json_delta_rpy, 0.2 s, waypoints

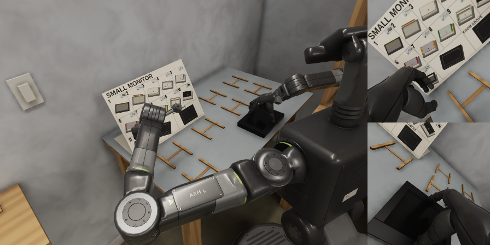R 423 -117 40, 3 0 -100, 93 36 3, 96, tips 16 -10 124, 24 105 125, 6 106 125, -10 40 66, -21 39 60. L 438 421 102, 0 -1 -100, -99 -17 0, 25, tips 15 -27 124, 24 -66 125, 6 -67 125, -10 -40 66, -21 -39 59. Base. Camera -223 548 706, 73 -30 -62, -43 -90 -7

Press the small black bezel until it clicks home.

{"right": {"position": {"x": 1.4, "y": -0.4, "z": 20.2}, "rotation": {"roll": 0.2, "pitch": -0.5, "yaw": -0.1}, "thumb": {"thumb_x": 1.0, "thumb_y": 3.0, "thumb_z": 1.0}, "index": {"index_x": 0.0, "index_y": 1.1, "index_z": 0.0}, "middle": {"middle_x": 0.0, "middle_y": -0.1, "middle_z": 0.0}, "ring": {"ring_x": -0.1, "ring_y": 0.0, "ring_z": -0.2}, "little": {"little_x": 0.2, "little_y": 0.0, "little_z": 0.1}}, "left": {"position": {"x": 0.4, "y": 0.0, "z": -0.2}, "rotation": {"roll": 0.0, "pitch": -0.1, "yaw": 0.0}, "grip": 0.25, "thumb": {"thumb_x": 0.2, "thumb_y": 0.0, "thumb_z": 0.0}, "index": {"index_x": 0.3, "index_y": -0.5, "index_z": 0.3}, "middle": {"middle_x": 0.0, "middle_y": -0.1, "middle_z": 0.0}, "ring": {"ring_x": -0.1, "ring_y": 0.0, "ring_z": -0.6}, "little": {"little_x": -0.6, "little_y": -0.2, "little_z": -0.2}}, "base": {"forward": 0.0, "left": -0.1, "turn_left": 0.0}}
